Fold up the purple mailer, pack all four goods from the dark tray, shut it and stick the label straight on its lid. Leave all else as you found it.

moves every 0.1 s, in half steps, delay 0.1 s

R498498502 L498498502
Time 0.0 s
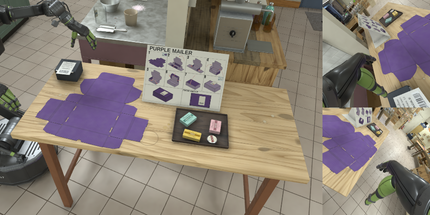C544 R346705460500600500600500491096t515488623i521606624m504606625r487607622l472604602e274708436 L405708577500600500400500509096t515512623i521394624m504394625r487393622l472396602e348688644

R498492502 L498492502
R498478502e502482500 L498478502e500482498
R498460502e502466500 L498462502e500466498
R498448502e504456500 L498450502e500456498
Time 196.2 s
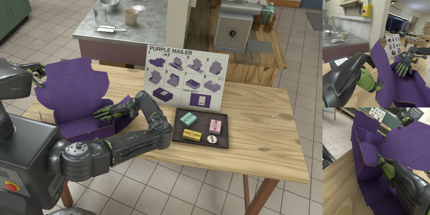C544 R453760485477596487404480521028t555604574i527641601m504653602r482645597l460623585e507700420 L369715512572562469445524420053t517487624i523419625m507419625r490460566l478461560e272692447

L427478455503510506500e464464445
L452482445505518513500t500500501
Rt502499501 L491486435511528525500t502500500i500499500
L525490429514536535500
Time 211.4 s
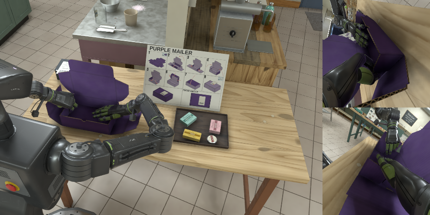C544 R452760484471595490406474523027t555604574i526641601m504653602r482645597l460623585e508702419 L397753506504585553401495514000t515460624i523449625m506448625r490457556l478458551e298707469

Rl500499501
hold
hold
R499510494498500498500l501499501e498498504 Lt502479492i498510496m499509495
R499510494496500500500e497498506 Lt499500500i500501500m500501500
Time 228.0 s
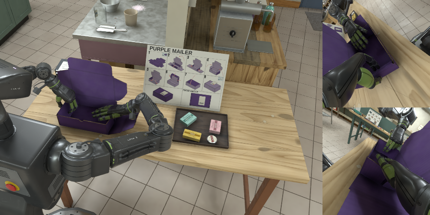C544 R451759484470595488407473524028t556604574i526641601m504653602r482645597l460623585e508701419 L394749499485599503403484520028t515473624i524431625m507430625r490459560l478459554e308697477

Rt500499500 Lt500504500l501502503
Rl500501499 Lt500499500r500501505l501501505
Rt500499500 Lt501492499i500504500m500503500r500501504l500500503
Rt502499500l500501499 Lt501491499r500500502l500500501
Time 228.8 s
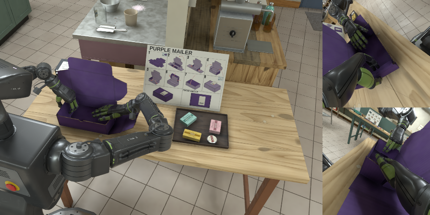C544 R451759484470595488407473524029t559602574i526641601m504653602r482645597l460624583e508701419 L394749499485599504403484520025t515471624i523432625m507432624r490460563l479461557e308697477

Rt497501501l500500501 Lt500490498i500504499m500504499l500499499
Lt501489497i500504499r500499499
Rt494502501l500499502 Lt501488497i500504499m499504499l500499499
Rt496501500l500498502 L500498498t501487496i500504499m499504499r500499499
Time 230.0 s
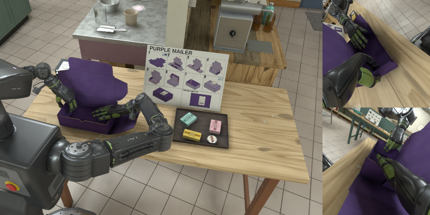C544 R451759484470595488407473524026t552605574i526641601m504653602r482645597l460622586e508701419 L393749499485599503403485520013t516464623i523436625m506436624r490458560l479460554e308697477

Rt501499500 L496498498t501480492i499511496m499511496
Rt505498500l500501499
Rt506498500 L494498499t502479492i499512496m499512495r500500499l500499499
Rt503499500 Lt502478491m500512495
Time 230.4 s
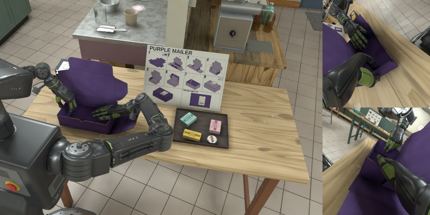C544 R451759484470595488407473524027t555604574i526641600m504653602r482645597l460623585e508701419 L392749499485599504403485520012t515463623i523437625m506436624r490458559l479460554e307697477

Rt502499500 Lt502477490i498513496m500513494
Rt501499500 Lt502476490i498514496m500514494r500499499
Lt502475489i498515495m499515494
Rl501500500 Lt503474488m499516493l500500499
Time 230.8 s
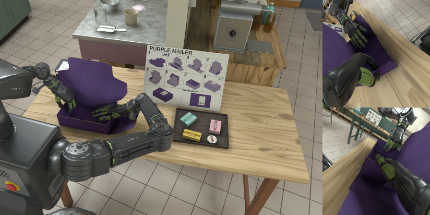C544 R451759484470595488407473524028t556603574i526641600m504653602r482645597l460623585e508701419 L392749499485599503403485519011t515463623i524437625m506437624r490458558l479459553e307697476

Rt504499500 Lt503473488i498516494
L498500500t503472487r499500499
Rt502499500 L496498500497502492500t503471486i497517493m499517492
Rt496501501 L496498502496502482500
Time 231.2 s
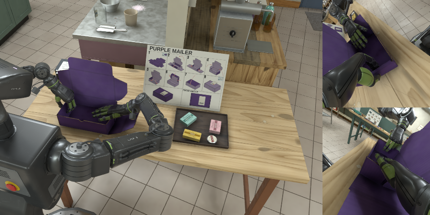C544 R451759484470595489407473524030t560602574i526641600m504653602r482645597l461623585e508701419 L392749499487599503403487520010t515462623i524437625m506437625r490458558l478459552e306698476

Rt495502501l499500500 L494498503493502473500t504470485i497518493m500518492r500500499
Rt498501501 L494498501493500469500
Rt497501500 L494500499493500469500t504469484i498519493m500518491r500499499l500499499
Rt499500500l500499500 L494500499493500469500
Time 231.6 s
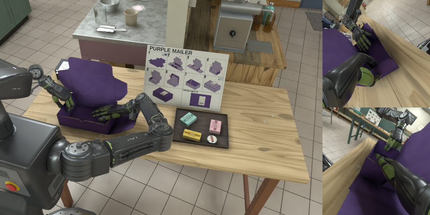C544 R451759484470595489407473524028t556604575i526641600m504653602r482645597l460623585e508701419 L391749499509600498403509521008t515461622i524438625m508438625r490458557l478459552e300702471

Rt498501500 L496500498493500473500e478516480
L496500498496500480500
L498500498497500490500
Rl500501499 Li496519492m498518490r500500499
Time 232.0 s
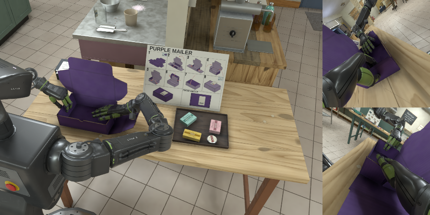C544 R451759484470595488407473524028t555604575i526641600m504653602r482645597l460622585e508701419 L391749499523597496405524520008t515461622i525438625m507438625r490457557l478458551e296705468

Rt501500500l500502499
L500500498500500498500
Rl500500501
Rt499500500l500498502 Lt503472486i496518492m498517491
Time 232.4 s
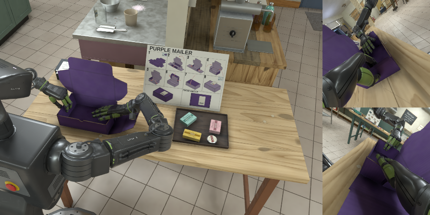C544 R451759484470595489407473524028t557603574i526641600m504653602r482645597l460624584e508701419 L391749499523597496405524520008t515460622i525438625m507438625r490456557l478458551e296705468

Rl500498502 L500500498501500506500t501487495i498508497m499508496
Rt498500500l500498502 L502498498502500516500t500501500i500499500m501500500r500500501
Rl500499500 L504498498504500522500t500503500i501498500m501498500r500500501
Rt498501500l500500499 L506498497505500526500t500504500i500497500m501497500
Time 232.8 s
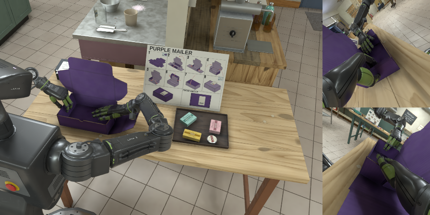C544 R451759484470595488407473524028t554604574i526641600m504653602r482645597l460622586e508701419 L391749499514599497403514521012t515463623i525436626m507436625r490457557l478458551e298703470

Rt502500500l500501499 L504500498507500525500
Rt502500500 L504502498507500523500r500500499
Rt501500500 L502506498504500520500
L500510500503500514500m499501499
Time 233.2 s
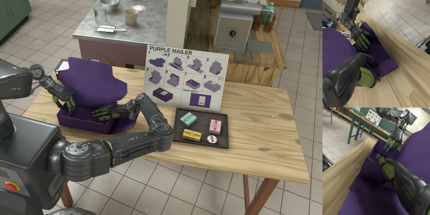C544 R451759484470595489407473524028t557604574i526641600m504653602r482645597l460623585e508701419 L392750499496600501402496521017t515465622i525433626m508433625r490457557l478458551e303699474

Rt498500500 L500510500i500501499
L498514498500500502500r500500501
L496516498i501502499
Rt499500501 L496518498t500504501i499501500m499500500r500503511l501503509
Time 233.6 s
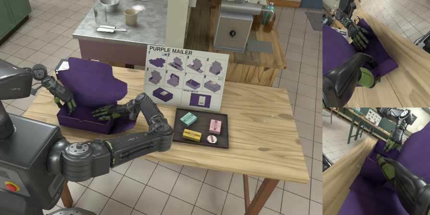C544 R451759484470595488407473524028t554604574i526641600m504653602r482645597l460623585e508701419 L392750499494600502402494521017t515465622i525433625m507433624r490456555l478458551e304699475

Rt502499501 Lt500498500i498503500m499502500r500503510l501503507
L494518499t501492498i498505499m500504499r500502506l501501504
Rt499500500 Lt501488497i498507498m500506498r500499501l501499498
Rt499500500i500500499 Lt501492498i499505499m500504499r500499500
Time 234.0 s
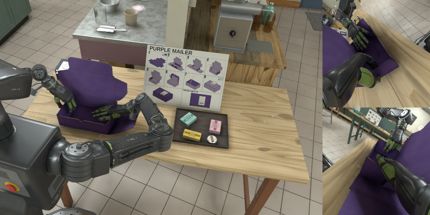C544 R451759484470595488407473524028t555604575i526641600m504653602r482645597l460623585e508701419 L393750500494600504402494521015t515465623i524436625m506436624r490458557l479460556e304699475

Rt499501500 Lt500495499i499503500r500499499l501499498
Rt501500500 Lm500501500l500500498
Ri501504495l500500499 L492512499496498496500t500497499i500501500l500500499
L490500499493498491500t500499500i500500499m500499500r500501501l500500501
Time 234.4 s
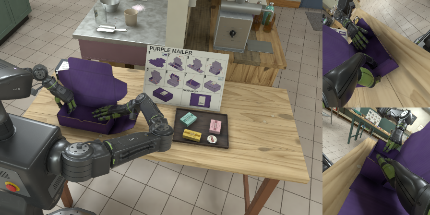C544 R451759484470595488407473524027t555604575i526639602m504653602r482645597l460623585e508701419 L393751499494600503403494521014t515466623i523437625m506437624r490456556l479460554e305700475

L488492499492498481500t500501500i500498500m500498500
Rl500500501 L488488499491500473500t500501500i500498500m500498500
Rl500500501 L488488499490500467500r500500501
L490490501490498463500
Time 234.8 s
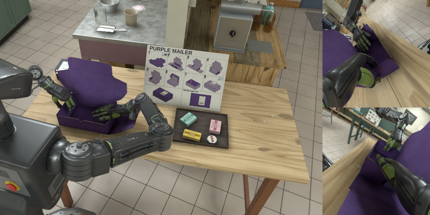C544 R451759484470595489407473524028t555604574i527640601m504653602r482645597l460623585e508701419 L391749499511599497403512521019t515467623i523433625m506433624r490457557l478459555e299703470

L492494501492498463500i500501499e471524473
L492496501492500461500i500502499e475526472
Rl500501499 L490498503492500465500m500502499
L492502503495498470500
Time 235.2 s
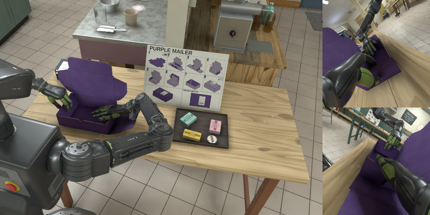C544 R451759484470595488407473524028t555604574i527640601m504653602r482645597l460623585e508701419 L391748499537593492410538520020t515468623i523433625m506433625r490457558l478459556e294708465

Rt500500499 L494504503496498478500i500503499
L498508500
L500510500500500496500m500503498
Rt499501500l500499501 L502514500i499503499
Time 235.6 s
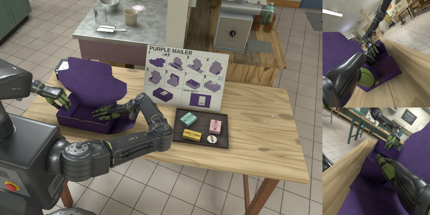C544 R451759484470595488407473524027t555604574i527640601m504653602r482645597l460624584e508701419 L391749499546588491414547519020t515468623i524433624m506433624r490456558l478459556e293712462

Rt500500501 L502518498
Rt498500501 L502520498t500500499m500503499
Rt500499501 L502522498r500501499
Li500502500
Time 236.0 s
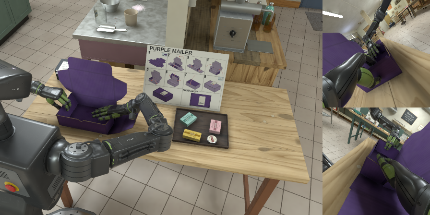C544 R451759484470595488407473524027t554604574i527640601m504653602r482645597l460623585e507702419 L391749500547588492414548519019t515469623i523435624m506435623r490456558l478459556e293712462

Rt499500500
Lm499501500
Lt500498500
L500516498i500501500
Rl500500499 L498508498m500501500
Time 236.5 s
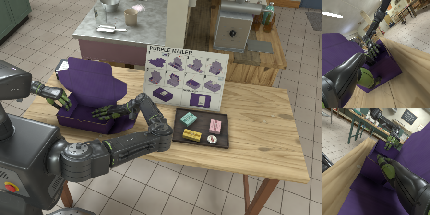C544 R451759484470595488407473524027t552605574i527641601m504653602r482645597l460623585e507702419 L391749500547588492414548519019t515469623i523435624m506435623r490456557l478459556e293712462

L496502498494500499500
Rt501500500 L494498499493500491500t500498500i500501500m500500501r500501499
L492498501495500487500i500501500
Rt499500500l500501499 L492498501494500485500t501497500m500501500
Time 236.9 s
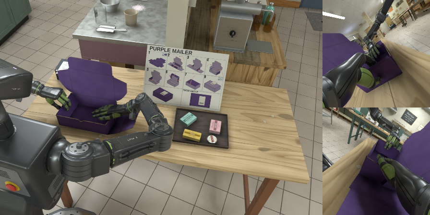C544 R451759484470595488407473524027t554604574i527641601m504653602r482645597l460623584e508701419 L391749500551585489417552518020t515468623i523434625m506433625r490457557l478459555e293714461

Rt497501500 L494502501497500488500
Rt496501500l500501499 L498506498r500499500
L500510498500500498500m501503498
Rt497501500 L502512498r500499501
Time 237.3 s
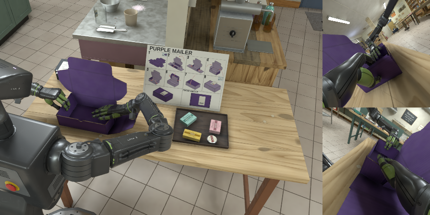C544 R451759484470595488407473524026t551605574i527641601m504653602r482645597l460624583e508701419 L390749500556582488420557518018t516466623i523433625m506433624r490457557l478459555e293716460

L504514498t500501500i499503499
Lm500503499
Rt499500501 Lt499501499
Lt499501500
